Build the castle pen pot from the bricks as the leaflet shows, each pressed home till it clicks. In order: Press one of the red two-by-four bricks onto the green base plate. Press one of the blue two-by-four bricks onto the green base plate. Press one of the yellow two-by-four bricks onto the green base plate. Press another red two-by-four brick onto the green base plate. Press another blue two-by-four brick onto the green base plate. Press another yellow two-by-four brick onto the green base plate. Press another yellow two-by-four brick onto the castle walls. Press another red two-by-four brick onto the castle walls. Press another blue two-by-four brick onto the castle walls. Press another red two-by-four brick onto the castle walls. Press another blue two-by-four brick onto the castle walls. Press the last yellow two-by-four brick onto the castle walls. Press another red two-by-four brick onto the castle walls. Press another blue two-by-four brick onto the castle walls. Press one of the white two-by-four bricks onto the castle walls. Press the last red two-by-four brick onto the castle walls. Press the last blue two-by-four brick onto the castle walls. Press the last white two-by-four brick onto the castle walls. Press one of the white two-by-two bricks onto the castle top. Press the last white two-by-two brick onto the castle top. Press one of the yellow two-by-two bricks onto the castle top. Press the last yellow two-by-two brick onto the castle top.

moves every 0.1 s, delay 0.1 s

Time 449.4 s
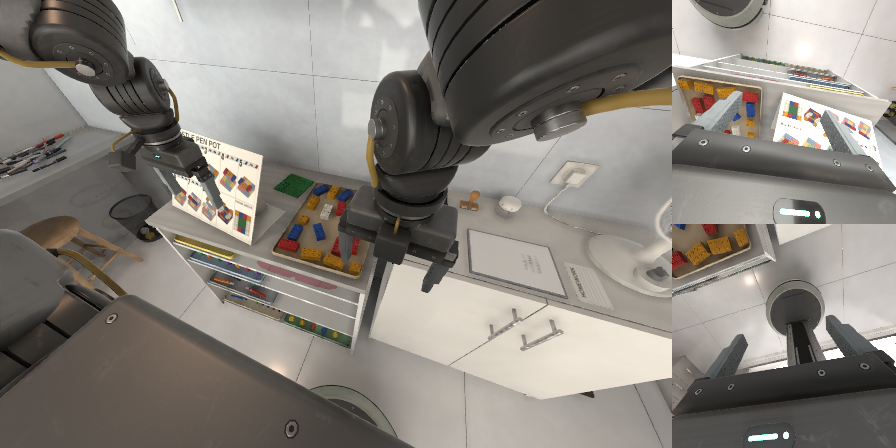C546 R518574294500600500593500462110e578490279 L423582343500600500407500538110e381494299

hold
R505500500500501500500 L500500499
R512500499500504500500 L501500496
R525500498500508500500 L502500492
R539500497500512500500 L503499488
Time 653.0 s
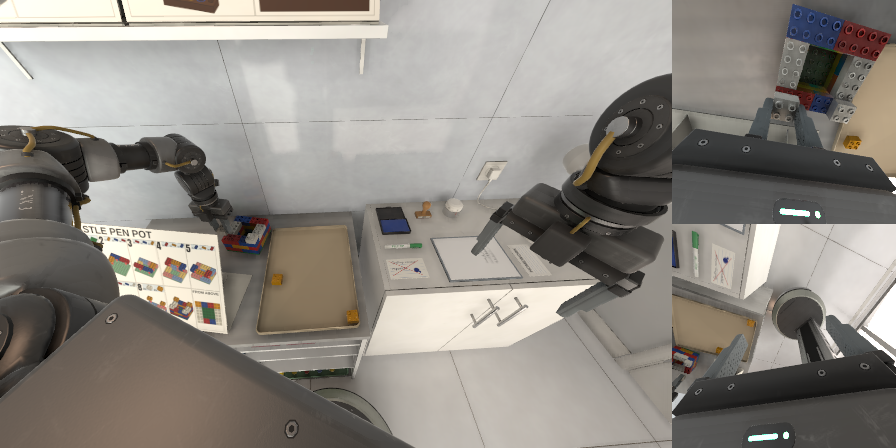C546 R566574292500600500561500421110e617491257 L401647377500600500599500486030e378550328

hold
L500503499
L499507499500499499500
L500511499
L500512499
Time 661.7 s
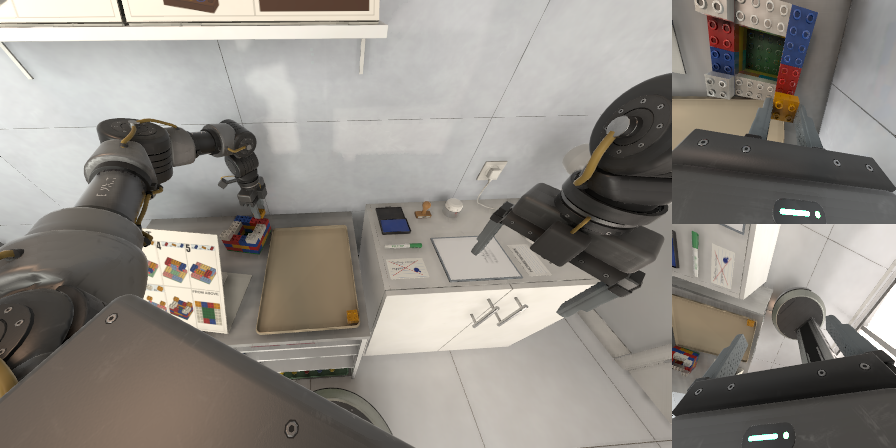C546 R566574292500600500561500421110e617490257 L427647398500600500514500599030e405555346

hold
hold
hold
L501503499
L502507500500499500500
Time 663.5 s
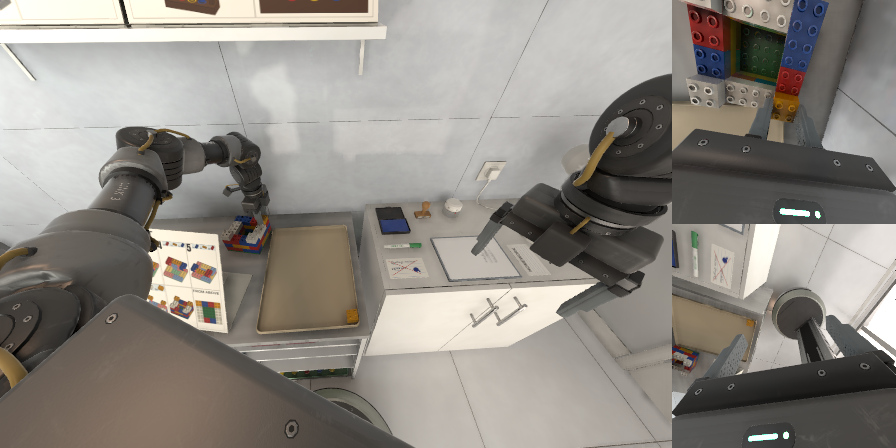C546 R566574292500600500561500421110e616491258 L428654399500600501513499599030e408559348

L500500500
hold
L500500499
hold
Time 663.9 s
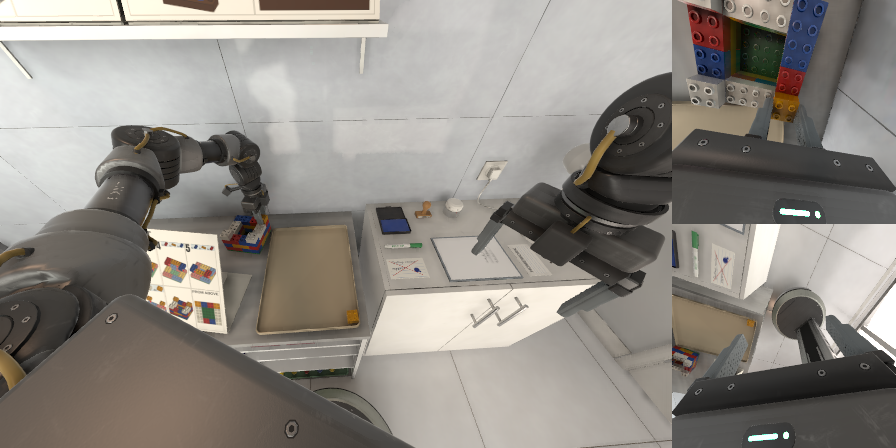C546 R566574292500600500561500421110e617490257 L428654398500600500512500599030e408558346

hold
hold
L500500500500500500512
hold
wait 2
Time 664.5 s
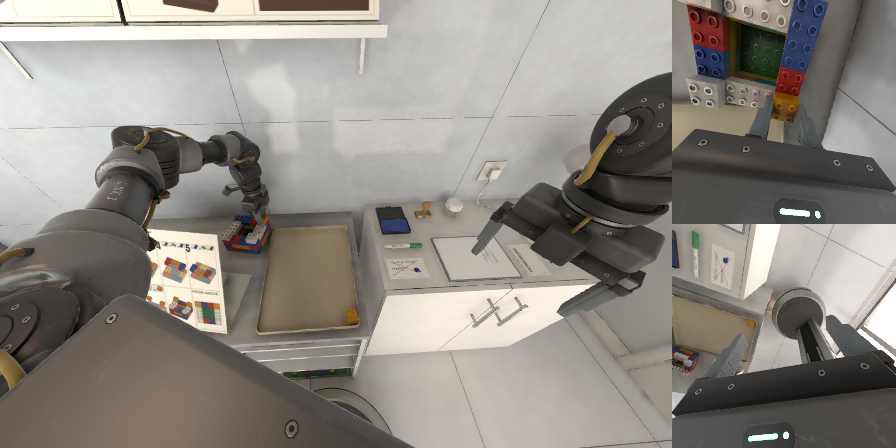C546 R566574292500600500561500421110e617490257 L428654398500600500513500599031e407559346

hold
hold
L500495500
L500485500
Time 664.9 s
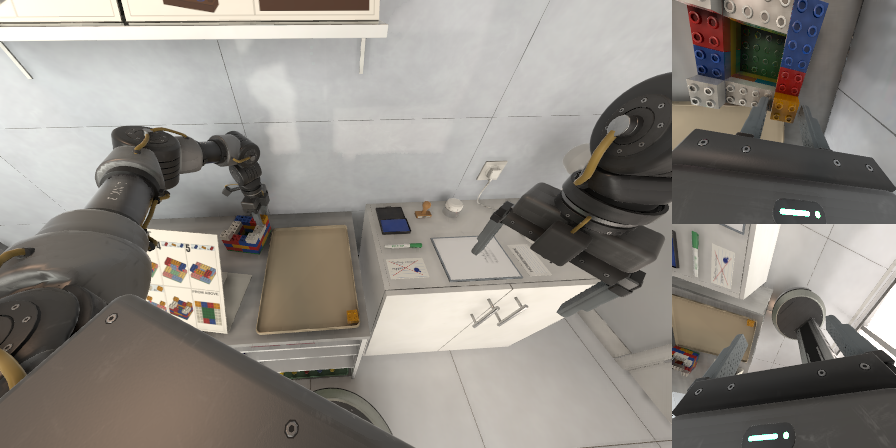C546 R566574292500600500561500421110e617490257 L428654398500600500513500599042e407559346

L502479497
L507482491500499500500
L517489481500498500500
L531495468500497500500
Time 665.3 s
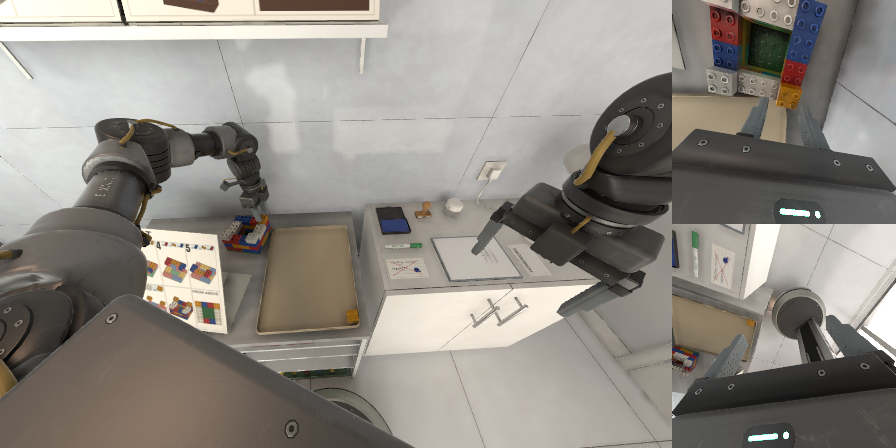C546 R566574292500600500561500421110e617490257 L430647395500600501512499599042e405555345

L541499458500497500500
L546500452499496500500e502501502
L547500451499496500500e510500505
L547500451499496500500e517495507
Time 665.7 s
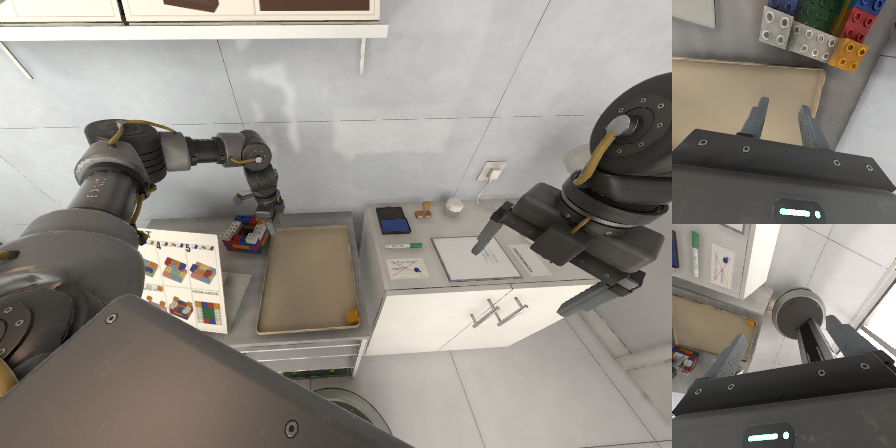C546 R566574292500600500561500421110e617490257 L448646378500600501506499600042e402554344

L548501450499496500500e525495509
Re499500500 L548501450499496500500e531498511
Re499499500 L548500450499496499500e539494512
L547501450499496500500e546495512
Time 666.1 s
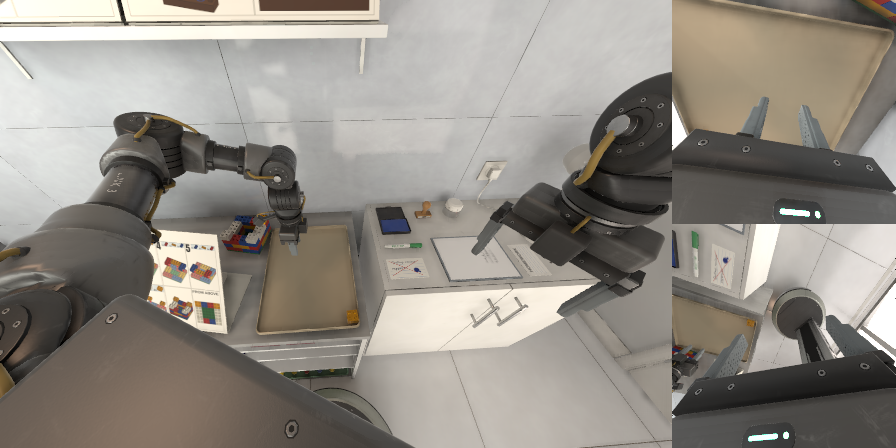C546 R566574292500600500561500421110e617490257 L469646356500600501500499600042e412553348

L546500451500496500500e551499510
L547500451500496500500e558500507
L547502451499496500500e564495504
L546507451499496500500e568502498
